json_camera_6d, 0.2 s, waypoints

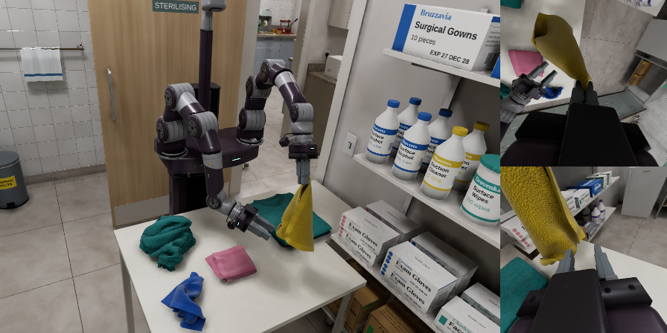R 68 236 1237, 85 52 -10, -36 42 -83, 40. L 177 47 1144, 4 100 7, 50 4 -86, 7. Base. Camera 1815, 10 -87 -48
{"right": {"position": [0.068, 0.236, 1.237], "rotation": [0.388, -0.742, -0.546, -0.361, 0.423, -0.831], "gripper": 0.040}, "left": {"position": [0.177, 0.047, 1.144], "rotation": [0.864, -0.067, 0.499, 0.502, 0.044, -0.864], "gripper": 0.007}, "base": [0.000, 0.000, 0.000]}

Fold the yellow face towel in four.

{"right": {"position": [0.075, 0.238, 1.239], "rotation": [0.392, -0.740, -0.547, -0.361, 0.423, -0.831], "gripper": 0.040}, "left": {"position": [0.177, 0.047, 1.144], "rotation": [0.862, -0.068, 0.503, 0.506, 0.039, -0.862], "gripper": 0.006}, "base": [0.000, 0.000, 0.000]}
